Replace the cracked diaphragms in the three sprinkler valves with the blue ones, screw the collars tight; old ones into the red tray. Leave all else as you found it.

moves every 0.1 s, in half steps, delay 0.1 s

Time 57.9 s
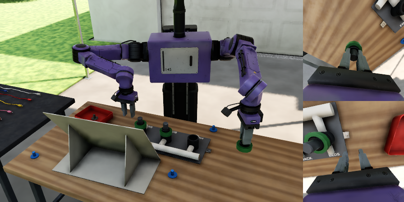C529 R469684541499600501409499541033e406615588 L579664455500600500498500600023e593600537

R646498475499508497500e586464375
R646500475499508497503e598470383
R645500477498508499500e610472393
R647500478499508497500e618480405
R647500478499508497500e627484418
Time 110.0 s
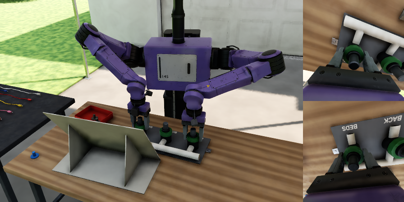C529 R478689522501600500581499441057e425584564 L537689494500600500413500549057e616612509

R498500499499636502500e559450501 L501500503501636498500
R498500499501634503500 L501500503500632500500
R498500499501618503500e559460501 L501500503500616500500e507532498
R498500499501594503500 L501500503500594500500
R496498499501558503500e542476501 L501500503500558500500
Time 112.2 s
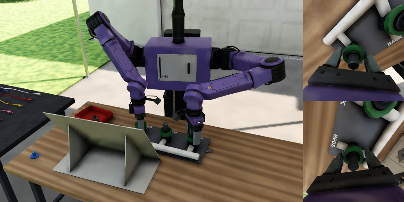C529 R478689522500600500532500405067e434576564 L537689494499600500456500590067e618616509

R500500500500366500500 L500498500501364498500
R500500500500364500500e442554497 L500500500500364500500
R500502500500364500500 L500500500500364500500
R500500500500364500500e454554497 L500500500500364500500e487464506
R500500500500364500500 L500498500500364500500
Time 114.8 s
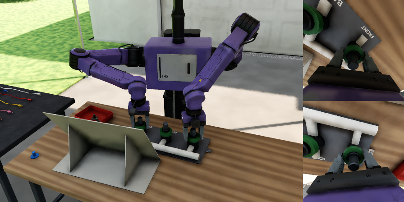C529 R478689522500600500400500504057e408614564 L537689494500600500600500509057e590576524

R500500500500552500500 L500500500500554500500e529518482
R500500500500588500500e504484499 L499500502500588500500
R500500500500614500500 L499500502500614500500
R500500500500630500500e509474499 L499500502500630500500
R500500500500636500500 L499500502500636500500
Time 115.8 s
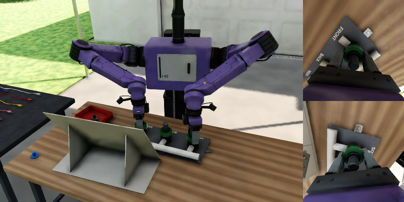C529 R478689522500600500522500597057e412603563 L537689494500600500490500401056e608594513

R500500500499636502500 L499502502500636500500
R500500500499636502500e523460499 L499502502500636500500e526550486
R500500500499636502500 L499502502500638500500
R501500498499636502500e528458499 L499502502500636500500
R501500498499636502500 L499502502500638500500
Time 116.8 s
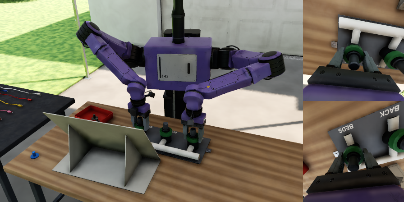C529 R478689522501600500569499428057e427582564 L537689494500600500422500563056e617613509

R498500499499636502500 L499502502500636500500
R498500499499622502500e560458503 L499502502500620500500
R498500499501600503500 L499500502500600500500
R498498499502564501500e546474503 L499500502500564500500
L499500502500532500500
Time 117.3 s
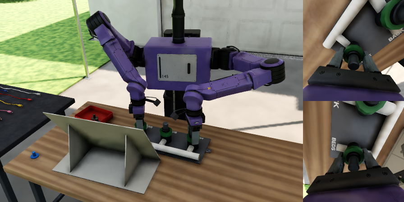C529 R478689522500600500489500401057e440573564 L537689494500600500498500600056e618619509

R498498499500510500500
hold
hold
R500500500500500500500
hold
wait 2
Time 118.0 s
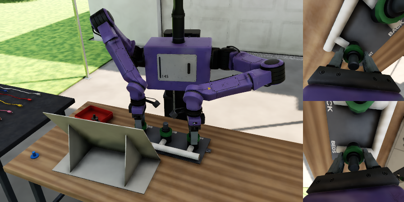C529 R478689522500600500484500401057e442571565 L537689494500600500502500600056e618619509

R500500500500500500500
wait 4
R500500500500500500510 L499500502500500500511
hold
hold
hold
R500500500502484501500 L500500500500486500500
R498498499502456501500 L500500500500460500500
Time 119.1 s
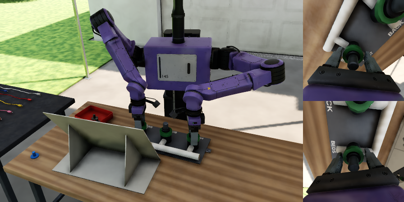C529 R478689522500600500484500401067e442572564 L537689494500600500502500600067e618619509

R498498499500424500500e456526498 L500500500500426500500
R498500499500394500500 L500500500500396500500
R499502502500376500500e434546495 L500500500500376500500e493470502
R500500500500366500500 L500500500500366500500
R500500500500364500500e438554496 L500500500500364500500e491468503
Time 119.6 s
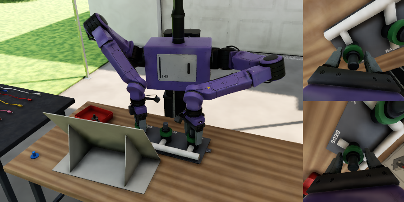C529 R478689522500600500553500415067e430580564 L537689494500600500437500578068e617613509

R500500500500364500500 L500498500500364500500
R500500500500366500500e450554498 L500498500501364498500e487466506
R502500501500366500500 L500498500501364498500
R502500501500364500500e461552497 L500500500501364498500
R500500500500364500500 L500500500500364500500e482460509
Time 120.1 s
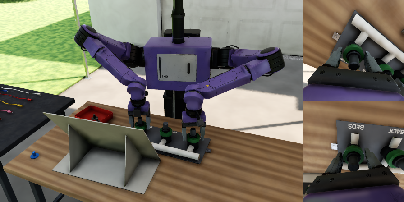C529 R478689522500600500600500506067e419591563 L537689494500600500402500481068e613604510

R500500500500364500500 L502500501500364500500
R500500500500364500500e475542500 L502500501500364500500e479460512
R502500501500364500500 L500498500500364500500
R499500502500364500500e479540499 L500500500500364500500e472456514
R500500500500364500500 L500500500500364500500
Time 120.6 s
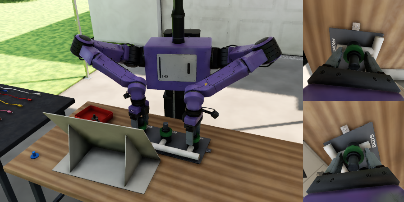C529 R478689522500600500541500591067e413601563 L537689494500600500470500405068e608594513

R500500500500366500500e483540501 L500500500500364500500e466454518
R500500500500366500500 L500498500500364500500
R499500502500364500500e484538503 L500498500502366501500
R500500500500364500500 L500498500502366501500
R500502500500364500500 L500500500500364500500e453456528
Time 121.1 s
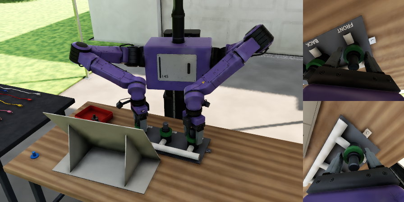C529 R478689522500600500440500580067e410609563 L537689494500600500570500428067e599584518

R500500500500374500500 L500500500500372500500
R500500500500390500500e491528501 L500500500500392500500
R500500500500420500500 L500498500500422500500
R500500500500456500500 L500498500500458500500
R502500501498484499475 L500500500500484500475
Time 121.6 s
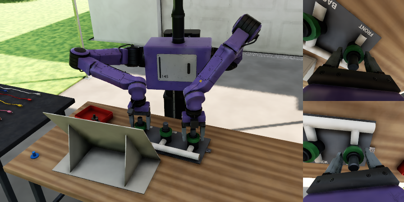C529 R478689522500600500400500507067e408614563 L537689494500600500600500505067e590576524

hold
hold
hold
R500500500500514500500 L500500500500514500500
R500500500500542500500 L500500500500542500500
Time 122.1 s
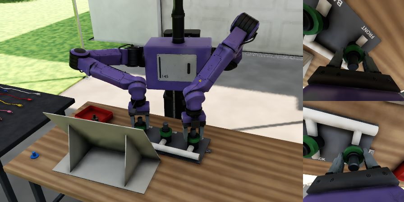C529 R478689522500600500400500504056e408614563 L537689494500600500600500508057e590576524

R500500500500576500500 L500500500500576500500e537526477
R500500500500608500500e507480498 L500500500500608500500
R500500500500628500500 L500502500500626500500
R500500500500636500500 L500502500500636500500
R500500500500638500500e511468499 L500502500500638500500e547552472
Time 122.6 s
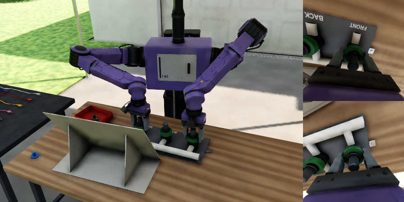C529 R478689522500600500428500569056e410608563 L537689494500600500581500441057e600584518

R500500500498638499500 L499502502500640500500
R500500500498640499500e513470500 L497502501500640500500e542554476
R500500500498640499500 L497502501500638500500
R500500500498640499500e518464498 L497502501500638500500e532552481
R501500498499638502500 L499502502500638500500
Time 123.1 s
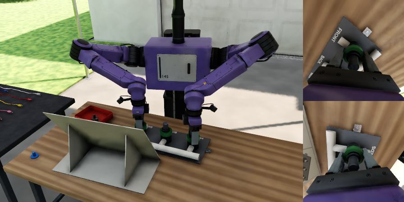C529 R478689522500600500529500596056e413601563 L537689494500600500484500401057e609596513

R501500498499638502500e524460498 L499502502500640500500e526550486
R501500498499640502500 L499502502500640500500
R501500498499640502500e530456499 L499502502502640501500e521548488
R499500497499640502500 L499502502502638501500
R499500497499638502500e539452498 L499502502502638501500e518544491
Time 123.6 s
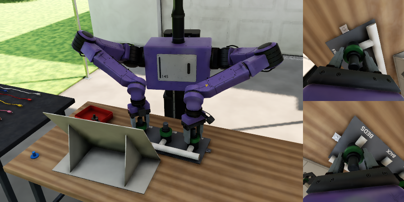C529 R478690522501600500598499518056e419591563 L537690494500600500405500470057e614606510

R499500497499638502500 L499502502500638500500
R499500497499638502500e549450499 L499502502500640500500e515542494
R499500497499640502500 L499502502500640500500
R498500499501634503500e557452500 L501502503500632500500e510538495
R498500499501618503500 L501502503500618500500
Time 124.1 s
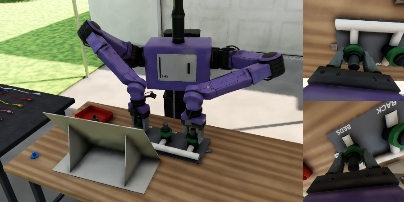C529 R478690522501600500561499421056e431579563 L537690494500600500430500571057e617615509

R496500499501598503500 L501502503500600500500
R496500499501578503500e542472501 L501502503500580500500e504522499
R496500499501562503500 L501502503500562500500
R498500499502550501500 L500500500501548498500
R498500499500540500500 L497500501501536498500
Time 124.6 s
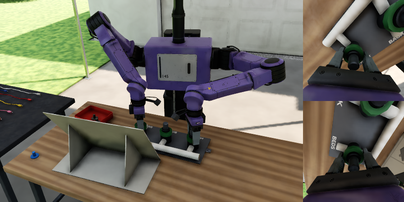C529 R478690522500600500500500400057e439573564 L537690494499600500489500599057e618619509

Re523488501 L497502501501524498500
hold
L499500502500510500500
hold
hold
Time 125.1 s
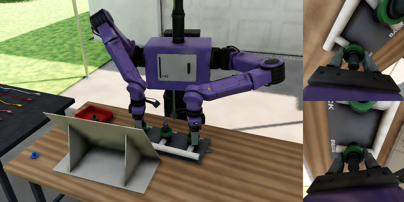C529 R478690522500600500488500401057e442572564 L537690494500600500499500600057e618619509

R501500498500506500510 L499500502500508500511
hold
hold
hold
R499490502500500500500 L500490500
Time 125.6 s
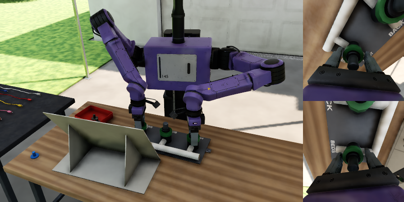C529 R478690521500600500485500401067e442572564 L537690494500600500502500600068e618619509

R499470502 L500470500
R500444500500494500500 L500446500500494500500
R500424500500486500500 L499424502500486500500e506466508
R502416501500464500500 L499416502500464500500
R499422502500434500500e444512542 L500420500500434500500
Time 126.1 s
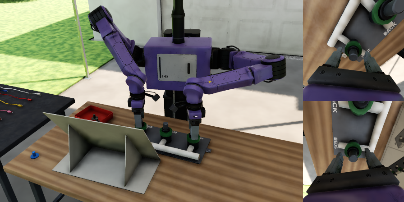C529 R478677522500600500494500400067e438569573 L537678495500600500493500600068e619613510

R500436500502416501500e440524528 L499436497500416500500
R498454499502422501500e449526514 L498454499500422500500
R499472497502444501500e470518507 L498472499500444500500
R501486498500470500500 L500486500
R502496501
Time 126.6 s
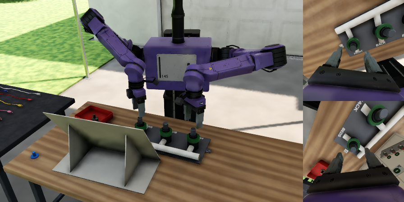C529 R478667521500600500543500410067e428573577 L537668494500600499446500584068e618604513

hold
hold
hold
R500498500 L500496500
R500486500e501488498 L500486500e498484499
R500470500e501470498 L500470500e498468499
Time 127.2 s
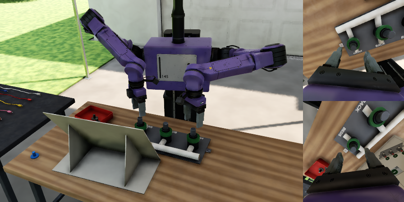C529 R478667522500600500544500410067e428573577 L537667494500600500446500584068e618603513

R500454500e501454498 L500454500e498452499
R500442500e501448503 L502442501500498500500e499446502
R500440500e501448504 L502440501e499446502
R500442500e501450504 L500442500e499448502
R500450500e500452500 L500450500e498450499
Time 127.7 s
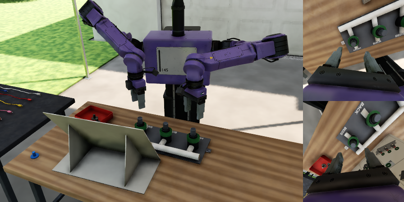C529 R478654522500600500544500410067e428562578 L537654494500600500445500583068e618592513

R500452500e501452498 L500452500e498450499
R500454500e501450498 L500454500e498452499
R500450500e500450500 L500450500e498452499
R499452502e501450498 L500452500e498452499
R500460500e500452494 L500460500e499456497
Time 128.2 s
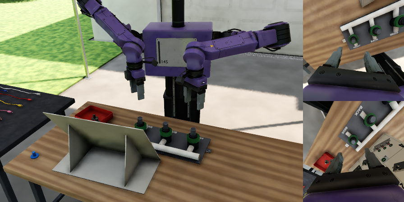C529 R478643521500600500544500410067e428550578 L537643494500600500445500584068e618581513

R500478500e501468492 L500478500e499470497
R500492500
hold
L500498500
hold
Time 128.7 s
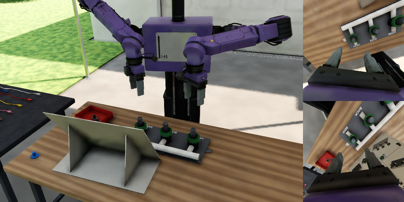C529 R478640521500600500544500410067e428546577 L537641494500600500445500584068e618577513

hold
hold
B500500503
B500500510
B500500520
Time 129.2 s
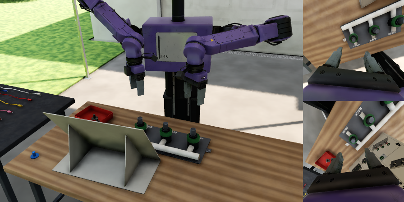C529 R479640521500600500545500411067e428546576 L538640494500600500444500583068e619577514

B500500530
R504500499 L504500501 B500500539
B500500547
B500500555
L503500499 B500500562
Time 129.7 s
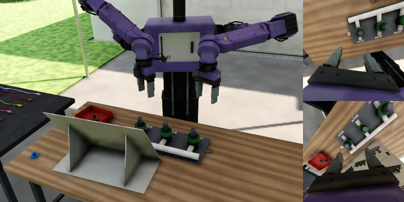C529 R492640514500600500558500418067e434546561 L554640496500600499433500574068e632577528

B500500568
R502498501 B499500573
B499500578
L501498503 B499500582
B500500584
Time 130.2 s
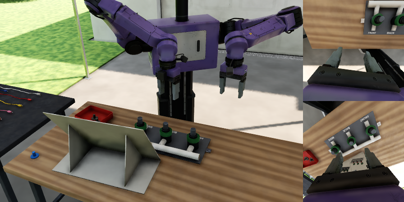C529 R518640506500600500577500437067e450546536 L583640506500600499415500553068e649577557

B500500585
B500500585
B499500584
B499500582
B499500579
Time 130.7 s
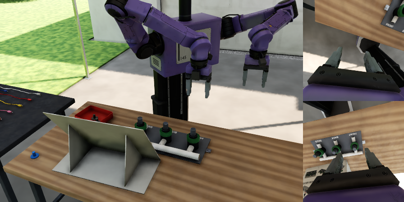C529 R548640506500600500593500463067e474546514 L610640526500600500403500525068e658577594

B500500575
B500500569
B499500563
B499500556
B500501549
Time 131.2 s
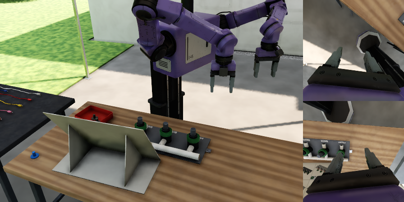C529 R572640513500600500599500486067e498546503 L627640547500600499400500501068e657577625

B500501540
L499500497 B499501531
R499500497 B499501522
R496500499 B500501512
R496500499 L497500497 B498501504
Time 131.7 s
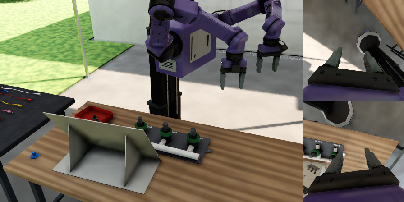C529 R581640518500600500600500497067e509546500 L633640557500600499400500491068e654577638

L499500497 B490501500
B478501500
B466500503
B455500507
B446500506
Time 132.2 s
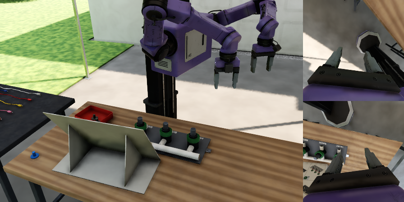C529 R570641525500600500600500496067e498546508 L622641563500600500400500492068e645577645

L496498505500500500500 B439499505
B434499506
B432499504
B433499502
B435499502
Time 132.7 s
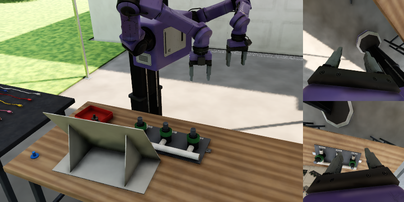C529 R545640548500600500600500496067e473546530 L596640586500600500400500491068e619577667

B440499502
B448499501
B457499501
L506502496 B468499500
B480499499
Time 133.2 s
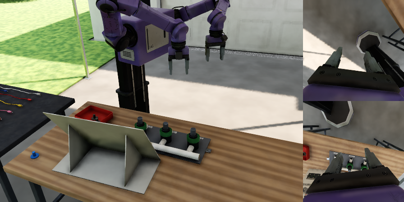C529 R525640565501600500600499497067e454546547 L577640604500600500400500491068e599577684

R504502495 B492499497
B498499491
B501499480
B501499467
L494498498 B500499455
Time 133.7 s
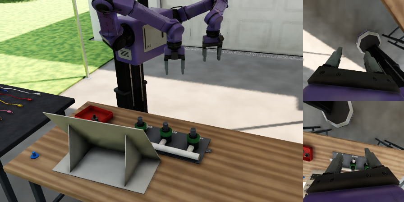C529 R521640564500600500600500492067e447546549 L574641600500600500400500496068e599577680

R494500500 B500499446
L494498498500502500500 B500499437
R498500499 B500499430
R501500498 B500499424
R498500499500502500500 B500499421
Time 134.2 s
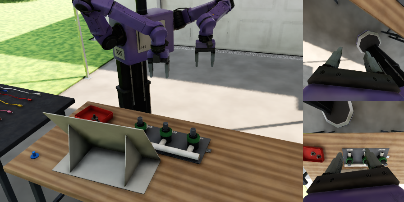C529 R498640556500600500595500469067e424546559 L559640579500600500402500520068e602577650

B500499419
B500499420
B500499423
B500499428
B500499434
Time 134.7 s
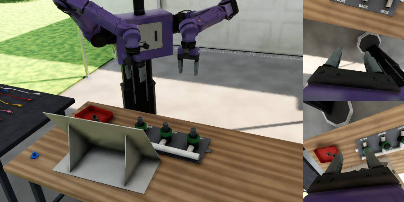C529 R470640554500600500582500443067e399546577 L534640559500600500411500546068e596577615

R502498501 B499499443
R502498501 B499499453
L501500503 B500499464
B500499476
L504500499 B499499489
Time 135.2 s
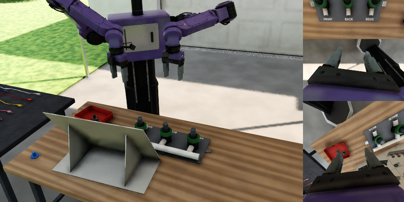C529 R454640556500600500572500431067e388546590 L518640551500600500420500560068e589577596

R504500499500498500500 L506500500500498500500
hold
L501500503
hold
hold
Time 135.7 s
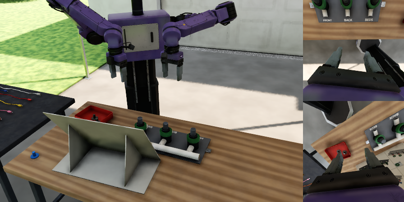C529 R454640556500600500572500431067e388546591 L519640551500600500420500559068e589577596

hold
hold
L496510486500496500500 B500500500
L492524468500494500500
L484542440500488500500
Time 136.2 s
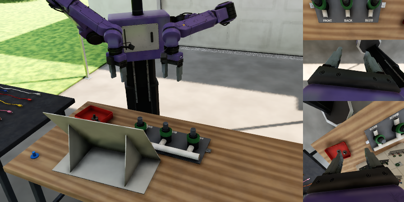C529 R454640556500600500572500431067e388546591 L518642549500600500418500558068e587577595

L480556422500484500500
L476566408500482500500
L474572401498480499500e441546444
L475574399498480499500
L475574399497480501500
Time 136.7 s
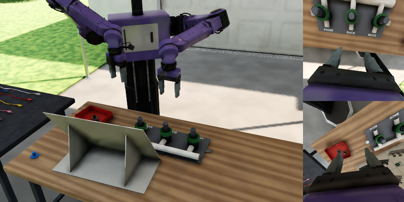C529 R454640556500600500572500431067e388546591 L513657528500600501411500546068e574585582

L476570403497480501500
L476564410496482501500
L480552428496486501500
L486538447496490501500
L493520470
